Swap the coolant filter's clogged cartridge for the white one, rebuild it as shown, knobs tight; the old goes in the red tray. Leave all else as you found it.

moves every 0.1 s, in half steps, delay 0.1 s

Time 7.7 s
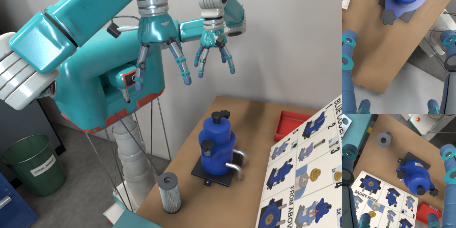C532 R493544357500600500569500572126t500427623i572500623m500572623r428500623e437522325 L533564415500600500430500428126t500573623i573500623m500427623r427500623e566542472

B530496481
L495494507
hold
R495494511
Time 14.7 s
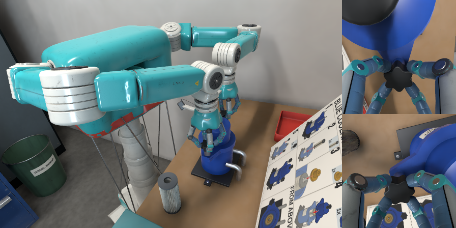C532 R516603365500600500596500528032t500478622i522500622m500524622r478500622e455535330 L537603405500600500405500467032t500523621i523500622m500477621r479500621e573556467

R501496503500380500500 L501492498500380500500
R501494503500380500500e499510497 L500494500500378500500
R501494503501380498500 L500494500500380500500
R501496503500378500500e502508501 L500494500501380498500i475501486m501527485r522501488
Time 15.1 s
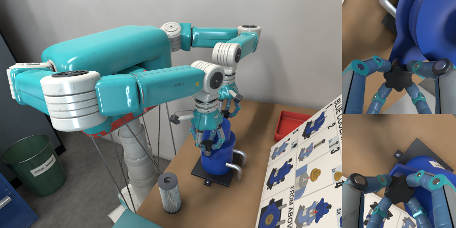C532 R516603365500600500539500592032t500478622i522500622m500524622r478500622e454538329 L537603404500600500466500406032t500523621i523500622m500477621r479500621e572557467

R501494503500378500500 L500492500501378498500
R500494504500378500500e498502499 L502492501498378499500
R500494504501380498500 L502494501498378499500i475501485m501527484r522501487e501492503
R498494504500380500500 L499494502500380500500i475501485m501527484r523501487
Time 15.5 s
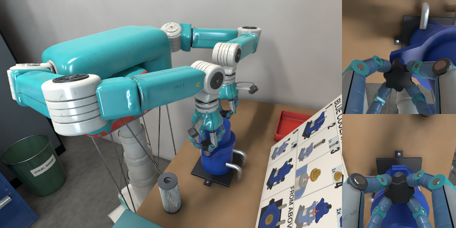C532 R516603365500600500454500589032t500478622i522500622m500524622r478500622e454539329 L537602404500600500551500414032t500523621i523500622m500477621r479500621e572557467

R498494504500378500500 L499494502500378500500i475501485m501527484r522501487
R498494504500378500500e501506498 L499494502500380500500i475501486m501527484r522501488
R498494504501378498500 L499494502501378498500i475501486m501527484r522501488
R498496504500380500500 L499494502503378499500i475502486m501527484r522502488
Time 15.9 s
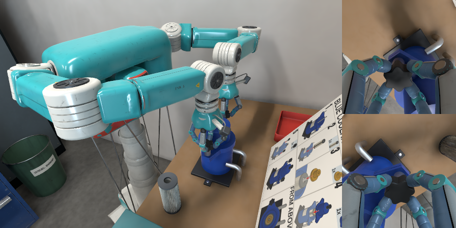C532 R516603365500600500402500519032t500478622i522500622m500524622r478500622e454541329 L537602404500600500599500485032t500523621i523500622m500477621r479500621e572557467

R498494504500406500500e500502500 L499494502501406498500i475502486m501527484r522502488
R497494501500452500500 L499494502500452500500i475502485m501527484r522502488
Li475502485m501527484r522502488
Li475502485m501527484r522502488
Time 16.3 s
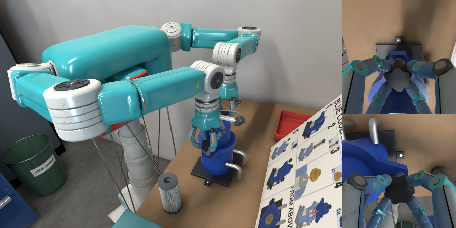C532 R516603365500600500403500477032t500478622i522500622m500524622r478500622e454542329 L537602404500600500596500529032t500523621i523500622m500477621r479500621e572558467

Li475502485m501527484r522502488
R497496501500500500500i474499485r525499485 L497496501i475502485m501527484r522502488
Ri474499485r525499485 Li475502485m501527484r522502488
Ri474499485r525499485 Li475502485m501527484r522502488
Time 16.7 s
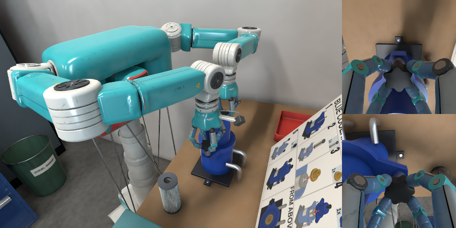C532 R516603365500600500403500477032t500478622i522500622m500524622r478500622e454542329 L537602404500600500596500528032t500523621i523500622m500478621r479500621e572558467

Ri474499485r525499485 Li475502486m501527484r522502488
Ri474499485r525499485 Li475502486m501527484r522502488
Ri474499485r525499485 Li475502486m501527484r522502488
Ri474499485r525499486 Li475502486m501527484r522503489
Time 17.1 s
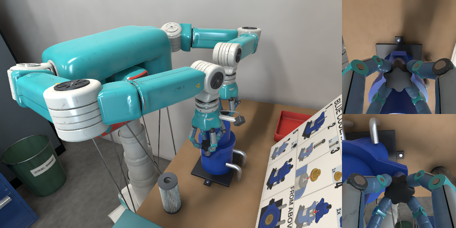C532 R516603365500600500403500477032t500478622i522500622m500524622r478500622e454542329 L537602404500600500596500528032t500523621i523500622m500478621r479500621e572558467

Ri474499485r525499486 Li475503486m501527484r522503489
Rt500515493i481499491m500478489r519499491 Lt500489495i481502491m501520490r516502493
Rt500504498i494500498m500493498r506500498 Lt500497499i494501498m500506498r505501498
R497494501t500499500i501500500m500501500r499500500 L499492502t500501500i501500500m500499500r499500500
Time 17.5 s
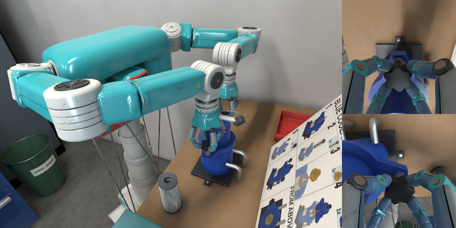C532 R516603365500600500403500477033t500477622i522500622m500524623r478500622e454542329 L537602404500600500596500528033t500523621i523500622m500477621r479500621e572558467

Rt500498500i502500500m500502500r498500500 Lt500502500i502500500m500498500r498500500
Rt500497500i503500500m500503500r497500500 Lt500502500i502500500m500498500r498500500
Rt500497500i503500500m500503500r497500500
Rt500497500i503500500
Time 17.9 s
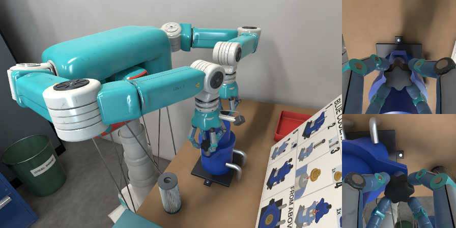C532 R516603365500600500403500477040t500474623i525500622m500527623r475500622e454542329 L537602404500600500596500528038t500526622i526500622m500474622r476500622e572558467

R499498502i503500500r497500500
Rt500498500i503500500m500501500r497500500 Lt500499500
Rt500498500m500501500 L497498501
Ri502500500m500501500r498500500
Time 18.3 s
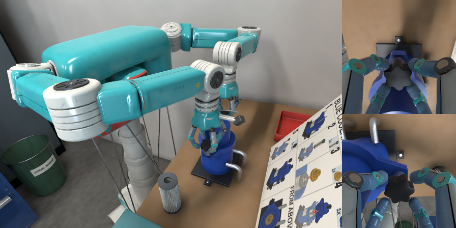C532 R516603365500600500403500477044t500471623i528500622m500529623r472500622e454542329 L537602404500600500596500528038t500525622i526500622m500474622r476500622e572558467

Rm500501500 L497494501
R498496499498504499500i501500501r499500501 L497490503500504500500
R498490499498518499500 L498486504500518500500
R497486501500540500500 L499486502500540500500t500500499
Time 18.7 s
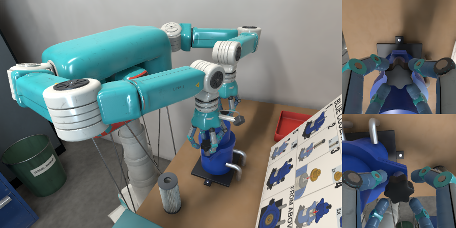C532 R516603365500600500402500482046t500470623i530500623m500530623r470500623e454541329 L537601405500600500597500523038t500526622i526500622m500474622r476500622e572557467

R499486502500576500500 L498486499500576500500
R499488502500604500500e501486503 L498490499500606500500i501500500m500499500r499500500
R499492502500616500500 L499494502500618500500t500502501i503500500m500498500r496500500
R497496501500620500500 L498496504500620500500t500503502i503500501m500497501r495500501
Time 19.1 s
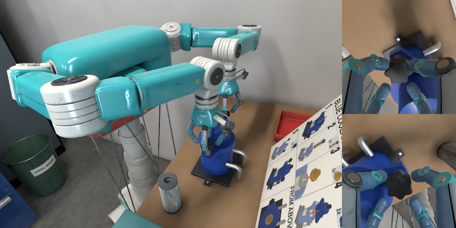C532 R516601365500600500412500548046t500470623i530500623m500530623r470500623e454539329 L537599404500600500590500456039t500526621i527500622m500474622r475500622e572556466

R497498501500622500500 L499496502499620502500t500504502i503500501m500497501
R499498502500620500500e499488502 L500498500499620502500r497500501
R499496502500620500500 L499498502497620501500m500498501
R500496500500620500500 L499498502498620499500i501500500
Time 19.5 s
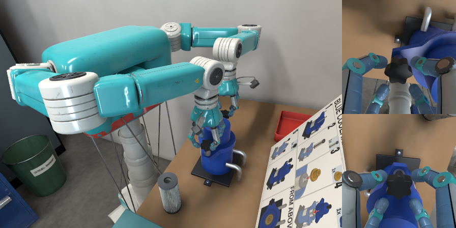C532 R516601365500600500482500598046t500470623i530500623m500530623r470500623e454537329 L537599404500600500522500403045t500529623i529500623m500471623r471500623e573555467

R499496502500622500500e501490503 L497496501498620499500
R497498501499622502500 L497498501500620500500
R497498501499620502500 L499498502500620500500
R500498500500620500500e500484504 L499498502500622500500
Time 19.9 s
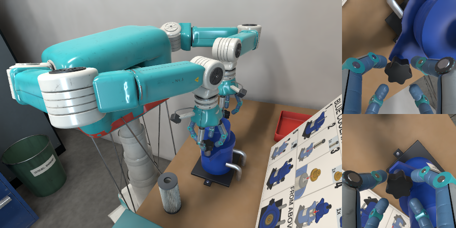C532 R516601365500600500566500575046t500470623i530500623m500530623r470500623e454536330 L537599404500600500439500421046t500530623i530500623m500470623r470500623e573555467

R500496500500620500500 L499496502500622500500
R499496502500620500500 L499496502500620500500
R497496501500620500500 L500496500499620502500
R497498501500620500500e500484504 L498498499499620502500
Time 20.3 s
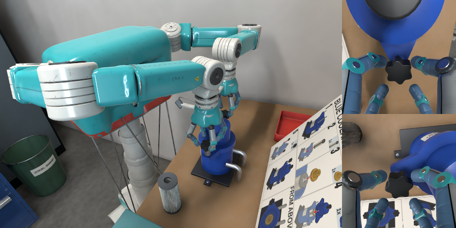C532 R516601365500600500600500497046t500470623i530500623m500530623r470500623e454533331 L537599404500600500400500498046t500530623i530500623m500470623r470500623e573555467

R499498502500622500500 L497498501500620500500
R499496502500620500500 L499498502498620499500
R499496502500620500500e501482507 L499496502500622500500
R497498501500622500500 L499498502500622500500
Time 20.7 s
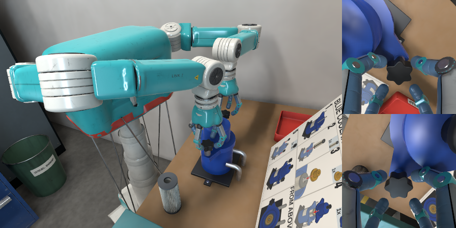C532 R516601365500600500561500420046t500470623i530500623m500530623r470500623e454529332 L537599404500600500436500577046t500530623i530500623m500470623r470500623e573555467

R499502502500622500500 L497502501500620500500
R498506499499612502500 L497506501500612500500
R499510502500584500500e505492509 L497510501500584500500
R499512502498552499500e503492508 L499512502500552500500
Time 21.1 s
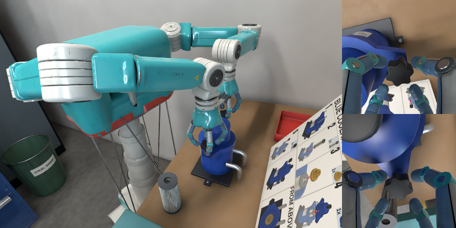C532 R516602365500600500487500401046t500470623i530500623m500530623r470500623e455527333 L537601404500600500508500600046t500530623i530500623m500470623r470500623e573555467

R499508502500524500500 L499508502500526500500
hold
R497498501500500500500
Lm500498500
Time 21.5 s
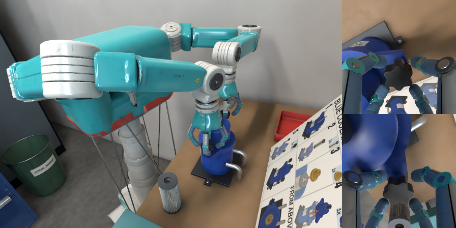C532 R516604365500600500476500403046t500470623i530500623m500530623r470500623e455527334 L537602404500600500519500598044t500530623i530500623m500472623r470500623e573556467

Lm500497500
Rt500504501i494500500m500495500r506500500 Lt500495500i495500500m500504500r504500500
Rt500511501i488500500m500488500r512500500 Lt500489500i488500500m500510500r511500500
Rt500509500i491500500m500491500r509500500 Lt500494499i491500498m500509498r509500498
Rt500506497i489500496m500490496r510500496 Lt500487494i480500491m500520491r520500491
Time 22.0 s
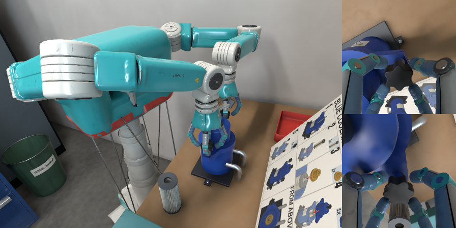C532 R516604365500600500476500403036t500475624i524500624m500524623r476500624e455526334 L537602404500600500519500598035t500524623i524500623m500476623r475500623e573556467

Rt500513493i481500490m500481490r520500490 Lt500485492i479500489m500523488r521500489
Rt500521488i471500481m500471482r530500481 Li480500490m500522489r520500490
R499496502500490500500i471500482m500471483 L499494502500488500500
R497494501500448500500i472500483 L499494502500446500500i480500490m500522489r520500490
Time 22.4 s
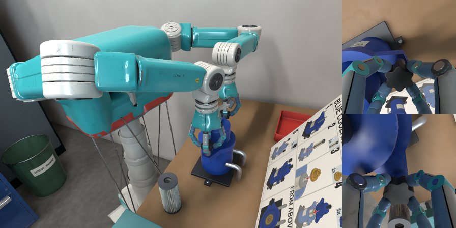C532 R516604365500600500477500403032t500477623i521500622m500522622r478500623e455527334 L537602404500600500518500598032t500523622i522500622m500478622r478500622e573556467

R497494501501406498500m500472484 L499494502500406500500t500485493i479500489m500523488r521500490
R497494501501386498500e499512493 L499494502500386500500
R497494501500384500500 L497494501501382498500t500483491i476500486m500526485r524500487
R497494501498382499500 L497494501501380498500t500481490i474500485m500527484r525500486
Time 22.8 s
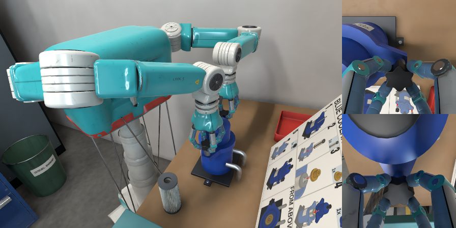C532 R516604365500600500543500410032t500477622i521500622m500522622r478500622e455530332 L537602404500600500452500588032t500523622i522500622m500478622r478500622e572557467

R497494501500382500500 L497494501500382500500m500528484r526500486
R497494501500382500500e498512495 L497494501498382499500t500481490i474500485r527500485
R497494501500382500500 L497494501501380498500m500529483
R497494501498382499500 L497494501503382499500i473500485
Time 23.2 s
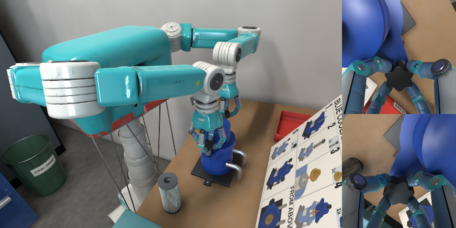C532 R516604365500600501597500474032t500477622i522500623m500522622r478500622e455534331 L537602404500600499402500520031t500522622i522500622m500478622r478500622e572558467

R497494501498382499500e501510498 L497494501500382500500
R498494499500384500500 L497494501498382499500
R498494499500384500500 L497494501500382500500
R498494499500382500500e497506497 L497494501502382501500
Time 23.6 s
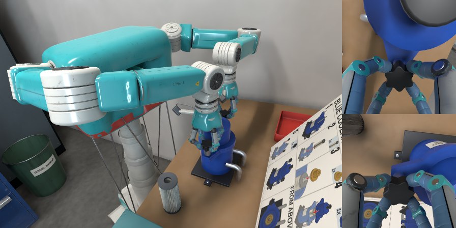C532 R516604365500600500582500557032t500477622i522500623m500522622r478500622e454537330 L537602404500600499422500437031t500523622i522500622m500478622r478500622e572559467

R498494499500382500500 L497494501500382500500
R498494499500382500500 L497494501501380498500
R498494499499382497500e497504497 L497494501501380498500
R498494499499382497500 L497494501500380500500
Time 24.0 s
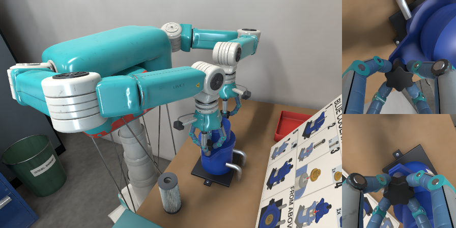C532 R516604365499600501510499599032t500477622i522500623m500522622r478500622e454539329 L537602404500600500498500400031t500522622i522500622m500478622r478500622e572560467

R500494500498382499500 L497494501500382500500
R500494500500384500500 L497494501501382498500e501496498
R500494500500384500500 L498494499501382498500
R500494500501382498500e501502498 L498494499500382500500
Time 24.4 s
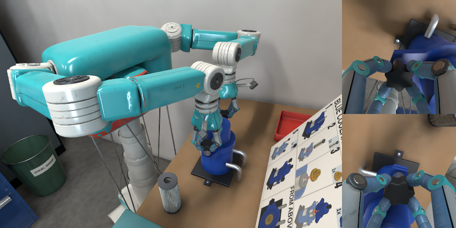C532 R516604365499600500431499573032t500477622i522500622m500522622r478500622e454541329 L537602405500600500575500434031t500523622i522500622m500478622r478500622e572560467

R500494500501382498500 L498494499500380500500
R499494502499382497500 L498494499500380500500
R499494502498392499500 L497494501500392500500
R499494502500434500500e500496500 L497494501500434500500
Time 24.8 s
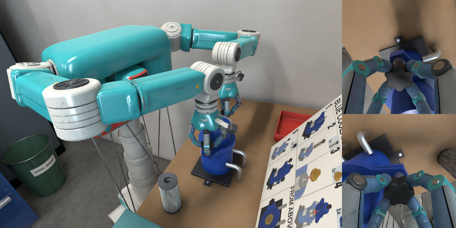C532 R516604365500600500400500495032t500477622i521500622m500522622r478500622e454542329 L537602404500600499599500515031t500523622i522500622m500478622r478500622e572561467

hold
hold
hold
Rt500514493i479499489m500479489r522499489 L499494502500500500500t500486493i480501490m500521489r520501490
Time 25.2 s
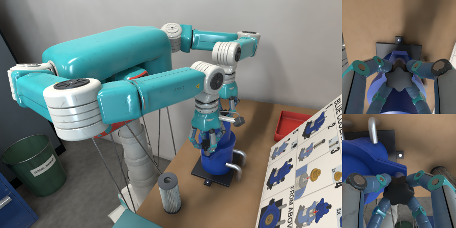C532 R516604365500600500403500477032t500477622i522500622m500523622r478500623e454541329 L537602404500600500594500533032t500523622i522500622m500478622r478500622e572562467

Rt500504499i493500498m500493498r507500498 Lt500496499i494500498m500507498r506500498
Rt500499500i501500500m500501500r499500500 Lt500501500i501500500m500499500r499500500
R499494502500498500500t500498500i502500500m500502500r498500500 Lt500502500i502500500m500498500r498500500
Rt500497500i503500500m500503500r497500500 Lt500503500i503500500m500497500r497500500
Rt500496500i505500500m500504500r496500500 Lt500503500i503500500m500497500r497500500
Rt500496500i506500500m500505500r495500500
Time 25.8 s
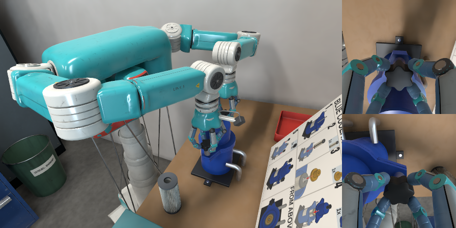C532 R516603365500600500403500476039t500474623i524500623m500526623r474500623e454541329 L537601404500600500594500533038t500526622i525500623m500475623r475500622e572562467

Rm500504500 Lt500502500i503500500m500497500r497500500
Lt500502500i503500500m500497500r497500500
hold
Lm500498500
L497494501t500501500i501500500
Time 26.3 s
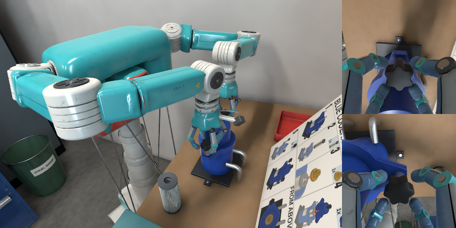C532 R516603365500600500403500476046t500470623i530500623m500530623r470500623e454541329 L537601405500600500594500533045t500529623i529500623m500471623r471500623e572562467

L497492501500504500500
R497494501 L498488499500518500500e503480499
R497490501500504500500 L500484500500540500500e504462500
R500486500500518500500 L499486502500574500500e504470502
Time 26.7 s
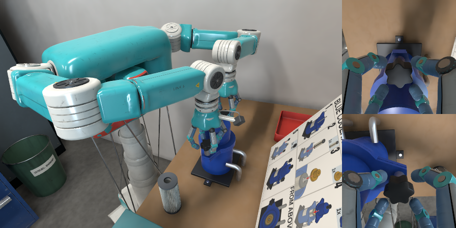C532 R516603365500600500403500477046t500470623i530500623m500530623r470500623e454541329 L537600404500600500598500519046t500530623i530500623m500470623r471500623e572557467

R499486502498540499500 L499490502500604500500
R499486502498576499500 L499494502500618500500
R497490501500604500500 L499496502500620500500
R498492499500618500500e501488503 L497496501500620500500
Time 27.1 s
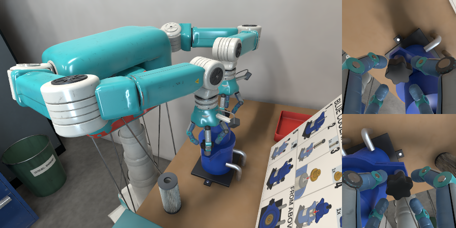C532 R516601365500600500404500528046t500470623i530500623m500530623r470500623e454539329 L537599404500600500581500441046t500530623i530500623m500470623r471500623e573556467

R499496502500620500500e499486502 L497496501499620502500
R499496502500622500500 L499496502499622502500
R497498501500620500500 L499498502498620499500
R497500501500620500500e501490503 L497500501500620500500
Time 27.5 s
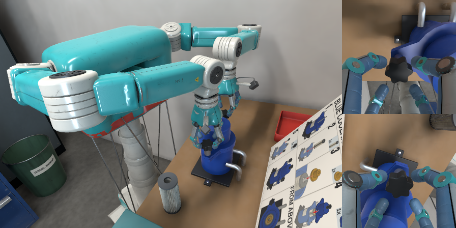C532 R516600365500600500461500592046t500470623i530500623m500530623r470500623e454537329 L537599404500600500506500400046t500530623i530500623m500470623r471500623e573555467

R500496500500620500500 L499498502500620500500
R499496502500622500500 L499496502500620500500
R497498501500622500500e499488502 L499496502499622502500
R499496502500620500500 L498496499499622502500
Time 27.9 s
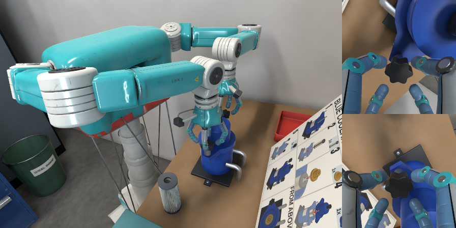C532 R516601365500600500547500588046t500470623i530500623m500530623r470500623e454535330 L537599404500600500426500433046t500530623i530500623m500470623r471500623e573555467

R500496500500620500500 L500498500498620499500
R499498502499620502500e501484507 L499498502498620499500
R497496501500620500500 L499498502500620500500
R499496502500622500500 L499496502500622500500
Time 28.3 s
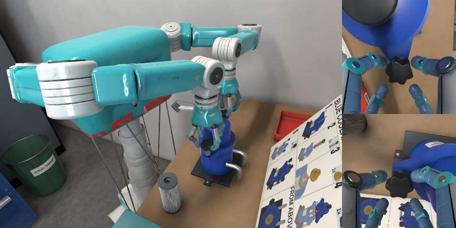C532 R516600365500600500598500519046t500470623i530500623m500530623r470500623e454531331 L537599404500600500401500515046t500530623i530500623m500470623r471500623e573555467

R497498501500622500500e500486504 L497496501500622500500
R499498502500620500500 L497496501500620500500
R499496502500620500500e501482507 L499498502500620500500
R497498501500620500500 L499502502500620500500
